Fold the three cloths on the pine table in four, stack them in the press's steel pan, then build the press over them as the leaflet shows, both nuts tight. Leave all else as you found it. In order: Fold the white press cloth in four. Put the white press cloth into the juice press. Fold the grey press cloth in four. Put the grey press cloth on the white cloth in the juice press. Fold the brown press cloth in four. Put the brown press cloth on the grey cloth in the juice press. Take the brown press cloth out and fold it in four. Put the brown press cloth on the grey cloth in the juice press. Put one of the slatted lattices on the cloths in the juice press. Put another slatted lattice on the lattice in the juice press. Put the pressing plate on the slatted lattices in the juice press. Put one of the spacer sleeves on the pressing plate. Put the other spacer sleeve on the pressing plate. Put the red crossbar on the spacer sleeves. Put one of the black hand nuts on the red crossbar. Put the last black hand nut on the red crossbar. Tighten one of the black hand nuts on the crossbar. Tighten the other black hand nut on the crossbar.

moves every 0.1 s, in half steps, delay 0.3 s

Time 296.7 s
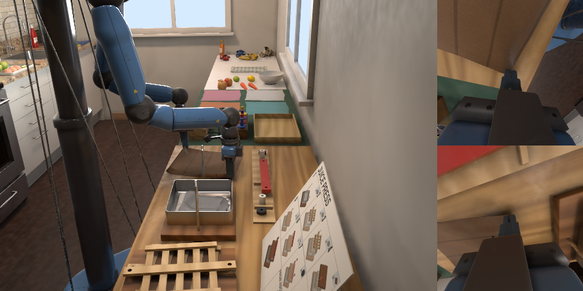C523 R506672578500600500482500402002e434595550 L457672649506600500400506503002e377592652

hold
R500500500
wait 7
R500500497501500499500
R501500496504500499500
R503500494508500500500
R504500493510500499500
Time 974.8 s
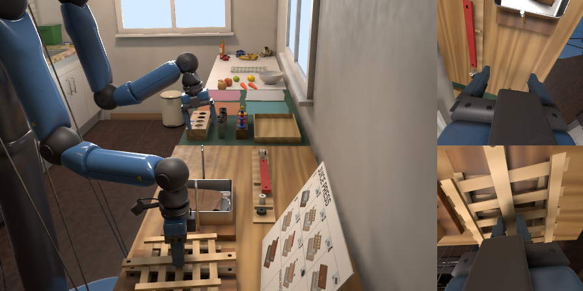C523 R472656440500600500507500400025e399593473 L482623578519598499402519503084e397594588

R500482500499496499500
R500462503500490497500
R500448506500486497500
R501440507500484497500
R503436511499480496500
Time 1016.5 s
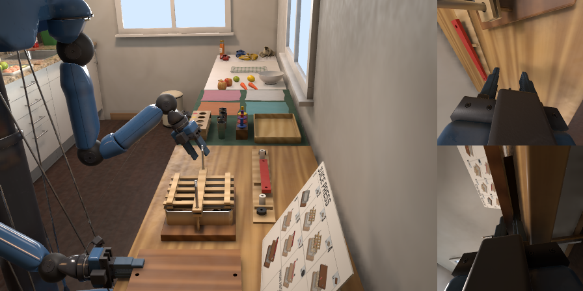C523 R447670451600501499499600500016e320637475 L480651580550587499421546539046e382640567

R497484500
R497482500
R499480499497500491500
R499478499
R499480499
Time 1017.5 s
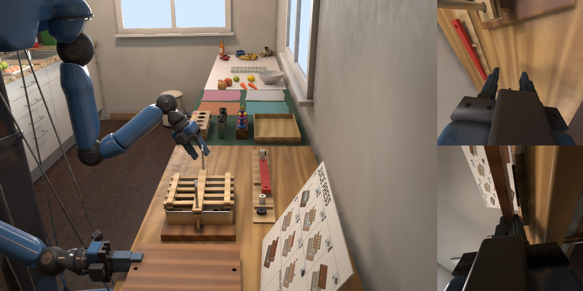C523 R447665451600500498500600500016e318636476 L480651579550587499421546539046e382640567

hold
hold
hold
R499494499499500493500
hold
hold
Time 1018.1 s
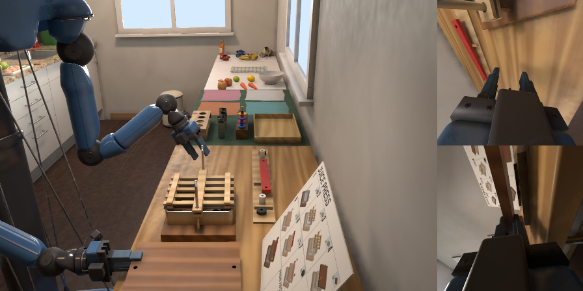C523 R447665451600499499501600500016e318636476 L480652579550587499421546539046e382640567

hold
hold
hold
R499482499
R499472499
R499464499497498494500
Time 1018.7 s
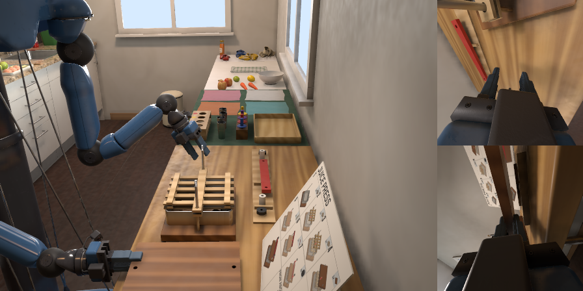C523 R447665451600498499502600500016e318636476 L480652579550587499421546539046e382640567

R499456499497496494500
R499448499
R499442499499496496500
R499438499499490493500
R497434494499486493500
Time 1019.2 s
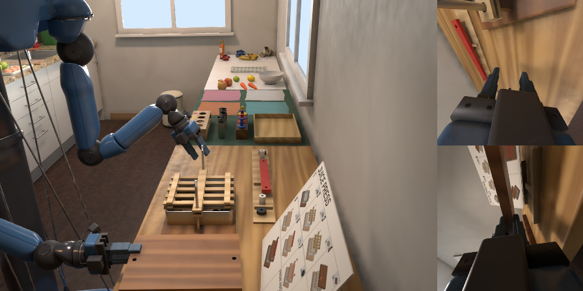C523 R447657451600499501501600500016e316636477 L480652579550587499421546539046e382640567

R497430491499484493500
R497428489499484493500
R497432489499484493500
R497440491499484493500
R499450496500482492500
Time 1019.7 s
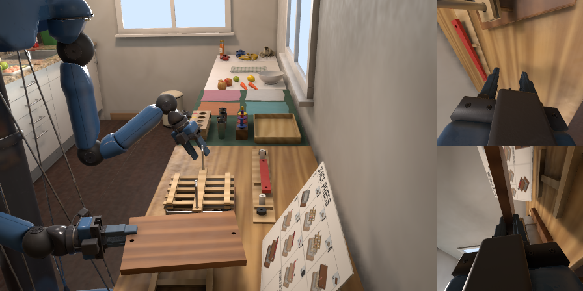C523 R446642450599500514500600500016e317636480 L480652579550587499421546539046e382640567

R500458500500482492500
R501464501499480493500
R501468501499478493500
R504470501500478494500
R506472503500480494500
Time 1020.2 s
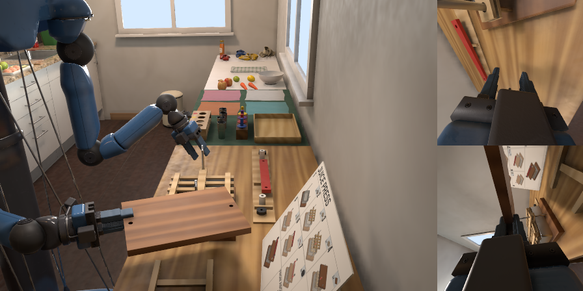C523 R446628448594500534500600499016e328638477 L480652579550587499421546539046e382640567

R507474504502478493500
R507478504502478493500
R508482503500478494500
R507484504500478494500
R508488506502478493500
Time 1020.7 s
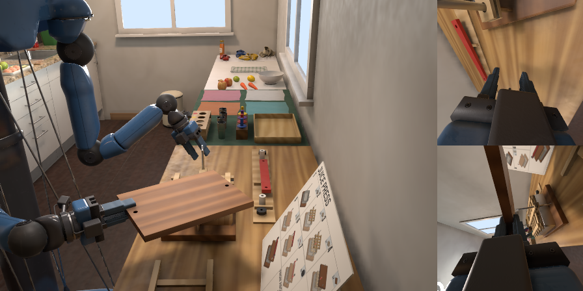C523 R447622449584500555501600499016e340640469 L480652579550587499421546539046e382640567

R510492507503478494500
R511494512504480496500
R512494516503480494500
R515494521503478494500
R519494526504478496500
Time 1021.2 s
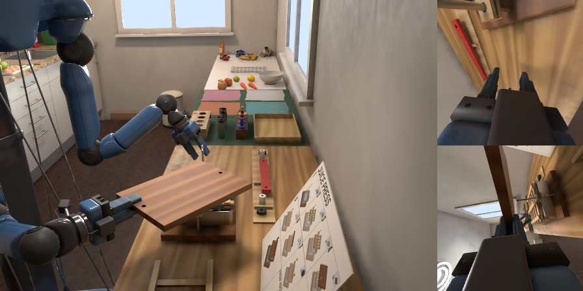C523 R450621451569500572501600499016e350639459 L480652579550587499421546539046e382640567

R521494527504478496500
R521494530501478496500
R521494533501478496500
R519494534504478496500
R519494534504478496500
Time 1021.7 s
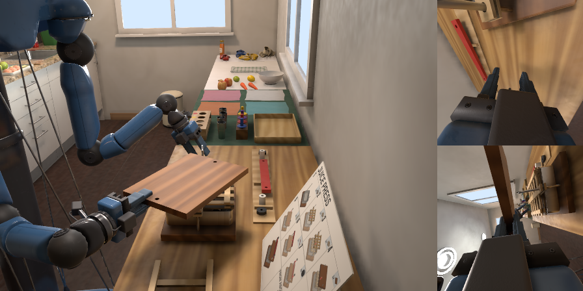C523 R456621458550501586501600499016e362636453 L480652579550587499420546539046e382640567

R521496536504480496500
R523496539504482496500
R525496543504482496500
R523498547503482497500
R523500550503482497500
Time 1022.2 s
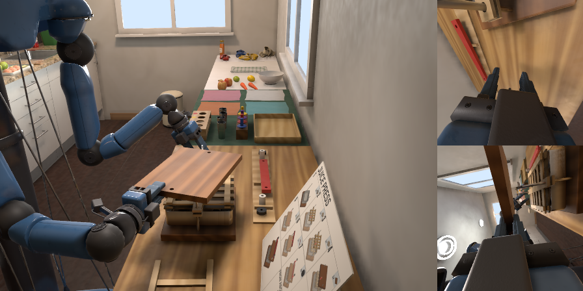C523 R462621468531501595501600499016e374631450 L480652579550587499421546539046e382640567

R520500550506482497500
R518498547506484497500
R515500541506486497500
R512500536506488497500
R509500533504492499500
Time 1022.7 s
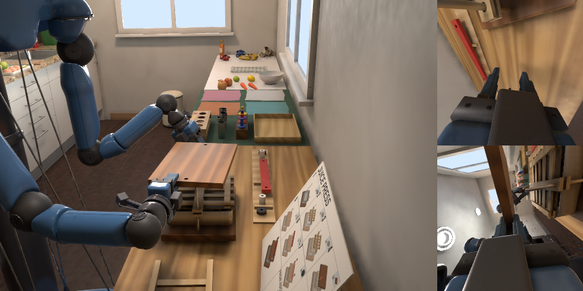C523 R468622481514501599501600499016e383627451 L480652580550587499420546539046e382640567

R509500530503494497500
R507500524506494497500
R504498521
R501498516506498497500
R500500508506496500500
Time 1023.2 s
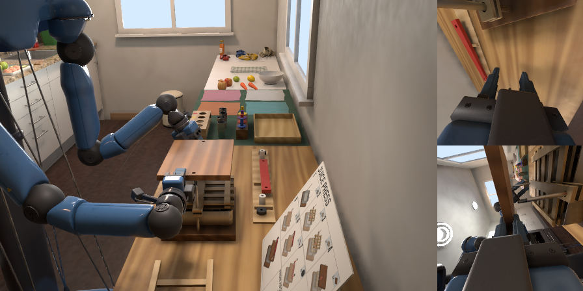C523 R471623490505502600502600498016e391623453 L480652579550587499420546539046e382640567

R499496504
R499494501508500500500
hold
R497496500507500499500
hold
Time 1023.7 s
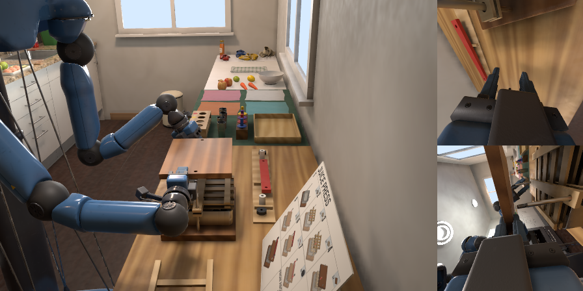C523 R472624493502501600501600499016e393621454 L480652579550587499420546539046e382640567

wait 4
R499494501507500499500
hold
hold
R499496499
hold
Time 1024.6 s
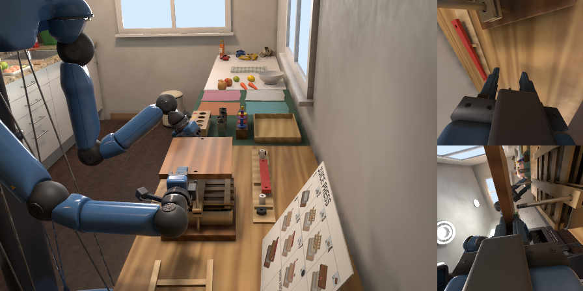C523 R472624493502499600500600501016e393621454 L480652579550587499421546539046e382640567

hold
R499498499
R497500497
R496502496507500499500
R496502496
hold
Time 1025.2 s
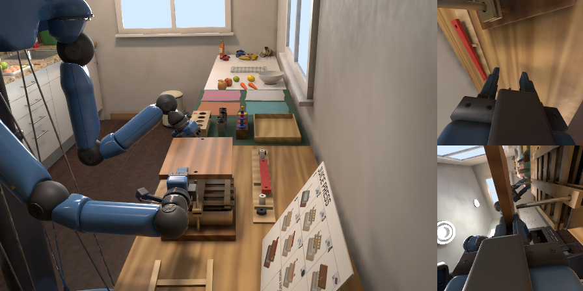C523 R472624493502499600500600501016e393621454 L480652579550587499421546539046e382640567

R499496499
hold
hold
hold
hold
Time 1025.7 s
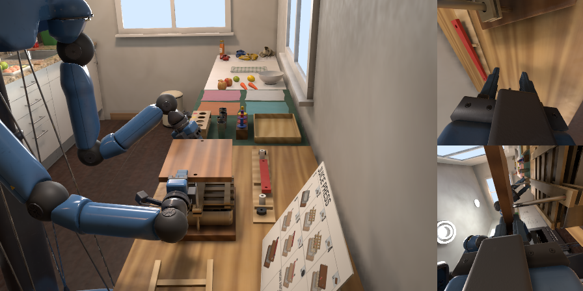C523 R472625492502499600500600501016e393621454 L480652580550587499420546539046e382640567

R497492500
R496492501
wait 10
R500496500
R500498500
R499500501
R499500501
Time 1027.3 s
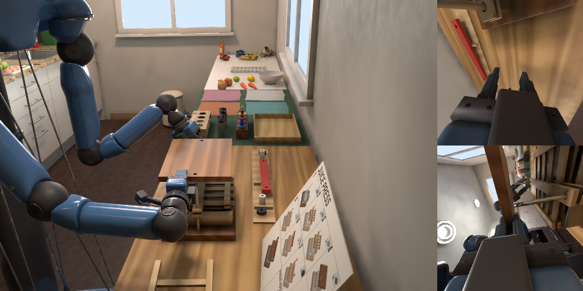C523 R471625492502499600500600501016e393621454 L480652579550587499421546539046e382640567

R499500501
R497502500
R497502500
R497502500
R500502500
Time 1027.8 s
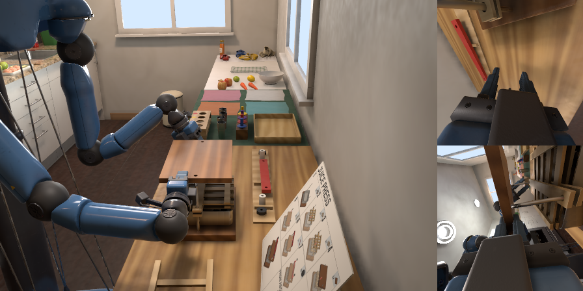C523 R472626492502499600500600501016e393621454 L480652579550587499421546539046e382640567

R500502500
hold
R497496500
hold
hold
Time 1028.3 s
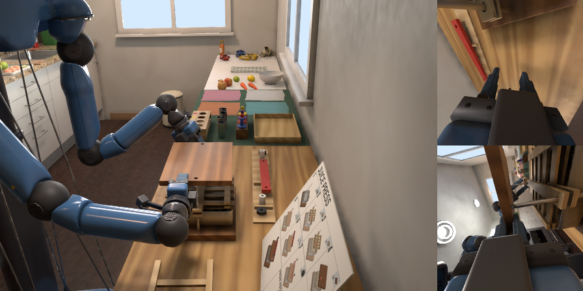C523 R472628492502499600500600501016e393621454 L480652579550587499420546539046e382640567

R499502501
R499508501
R497514500
R497518500
R497520500
R499520501
R499524501
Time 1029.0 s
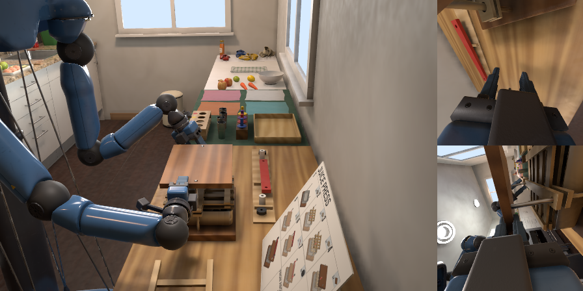C523 R472632492502499600500600501016e394620454 L480652580550587499420546539046e382640567

R497524500
R497522500
R497522500
R497524500
R497522500
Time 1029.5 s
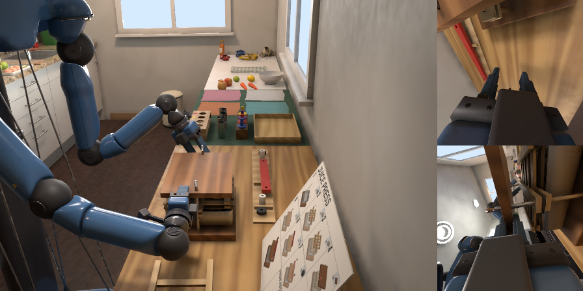C523 R472639492502499600500600501016e396619453 L480652580550587499421546539046e382640567

R499516501
R499510501
R496506501
R496502501
R497498500
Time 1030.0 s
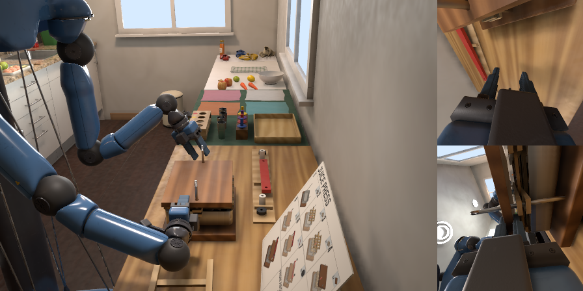C523 R472646492502498600500600502016e399616452 L480652579550587499421546539046e382640567

R499498501
hold
hold
hold
hold
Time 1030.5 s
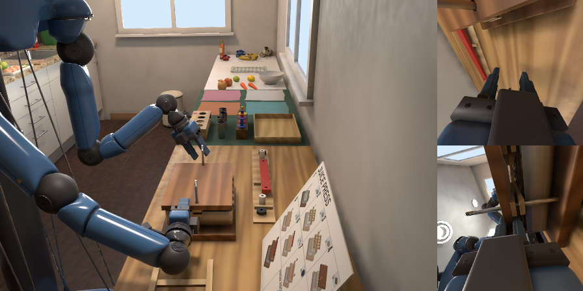C523 R472648492502498600500600502016e400615452 L480652579550587499421546539046e382640567

hold
hold
hold
hold
R497498500500500500511
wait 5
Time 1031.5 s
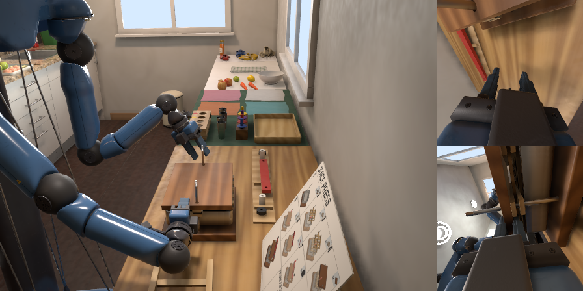C523 R472648492502500600500600500016e400615452 L480652580550587499421546539046e382640567

hold
hold
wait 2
R500502500
hold
hold
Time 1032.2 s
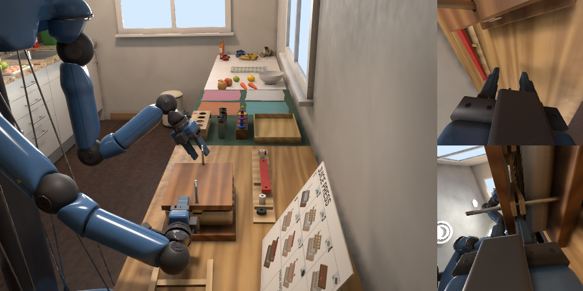C523 R471648492502498600500600502027e400615452 L480652580550587499421546539046e382640567

R500500500
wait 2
R494500494
R490500487
R488498481
R486498477
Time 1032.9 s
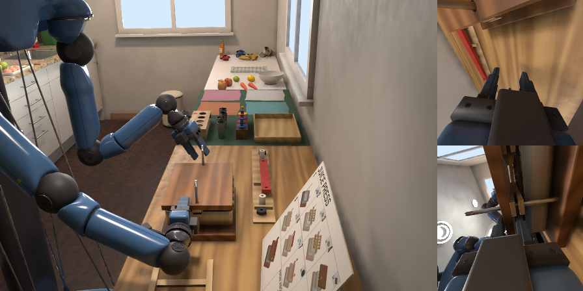C523 R471648492502498600500600502027e401614452 L480651580550587499421546539046e382640567

R486500474
R488498473
R492498472497498497500
R496500473494498494500
R502500473488498487500
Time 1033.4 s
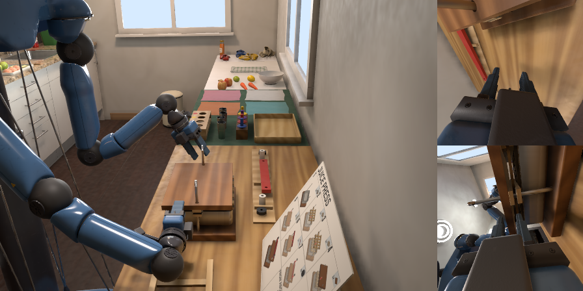C523 R468648486502498600500600502027e397617450 L480651579550587499421546539046e382640567

R505500473482498478500
R510498473478496474500
R513498473476496473500
R515498472476496473500
R515500472476496473500
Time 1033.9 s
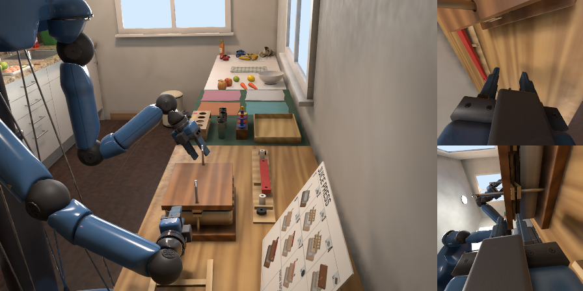C523 R469648477501511599515598489027e397616446 L480651579550587499421546539046e382640567

R513500471475496474500
R510502470475494477503
R509502469475492477500
R510502468475492477500
R510502468475492477500
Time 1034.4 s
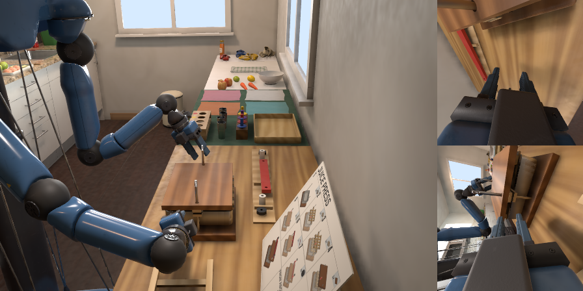C523 R472648469502534594540586468027e398614444 L480651579550587499421546539046e382640567

R509500466475490477500
R509500469475490477500
R508502473475492477500
R505502476474490478500
R505500479475488480500
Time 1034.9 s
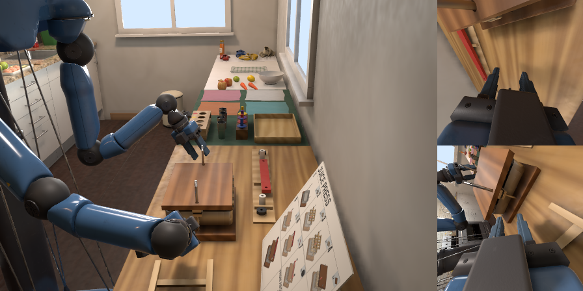C523 R475649461504553585559567456030e399613443 L480651579550587499421546539046e382640567

R505500485473486481500
R503502486473484484500
R502500490485490490500
hold
hold
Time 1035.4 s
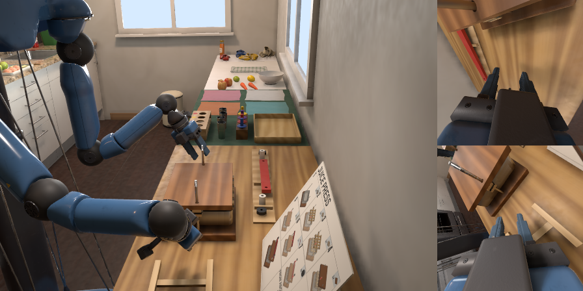C523 R477649455507572569577539450030e399614444 L480651579550587499421546539046e382640567

hold
R500500494487492493500
R503500489476484487503
R503500489473484484500
R502500487473484484500
R502500487473482484500
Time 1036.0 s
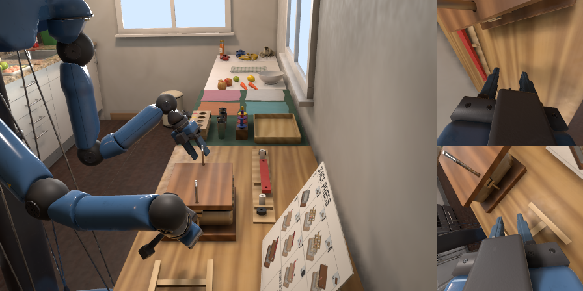C523 R477649453508577563582531452030e399614446 L480651579550587499421546539046e382640567

R503498486473482484500
R503498483473484484500
R503498483473484484500
R500498483472482488500
R495496480470482492500
